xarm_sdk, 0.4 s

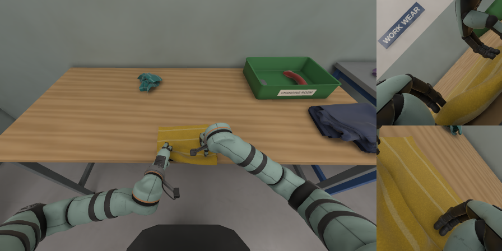R 454 -66 21, -12 -2 -99, 98 14 -12, 40, tips 13 13 105, 18 66 105, 4 66 106. L 422 78 29, 54 -8 -84, -83 11 -55, 29, tips 13 -18 105, 18 -59 105, 3 -60 105. Base. Head 0 42. Camera 152 0 543, 63 0 -77, 0 -100 0
right.set_servo_cartesian([453.5, -65.9, 20.6, -173.1, 0.1, 98.4])
right.set_gripper_position(425)
right.move_thumb(12.9, 12.6, 104.6)
right.move_index(17.7, 65.6, 105.2)
right.move_middle(3.7, 65.5, 105.6)
left.set_servo_cartesian([422.0, 77.7, 29.2, -146.8, -0.1, -97.8])
left.set_gripper_position(308)
left.move_thumb(12.7, -18.0, 104.6)
left.move_index(17.7, -59.1, 105.4)
left.move_middle(3.4, -60.4, 105.0)
base.move(0.0, 0.0, 0.0)
head.move(0.0, 42.1)

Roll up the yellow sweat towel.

right.set_servo_cartesian([453.5, -66.0, 20.6, -173.1, 0.1, 98.4])
right.set_gripper_position(429)
right.move_thumb(12.9, 12.7, 104.6)
right.move_index(17.6, 65.5, 105.2)
left.set_servo_cartesian([417.3, 78.0, 26.6, -146.8, -0.2, -97.8])
left.set_gripper_position(162)
left.move_thumb(12.8, -25.1, 104.7)
left.move_index(17.7, -51.1, 105.4)
left.move_middle(3.4, -52.3, 105.0)
base.move(0.0, -0.1, 0.0)
